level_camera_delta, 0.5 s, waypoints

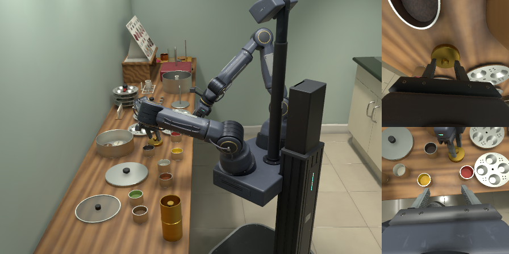R -24 803 1722, -57 82 2, 3 0 100, 80. L -216 912 1784, 18 95 27, -85 0 53, 45. Base. Camera 949, -1 43 90, 100 3 0

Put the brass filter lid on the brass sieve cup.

R500500500 L501505502500500500464 B500500500
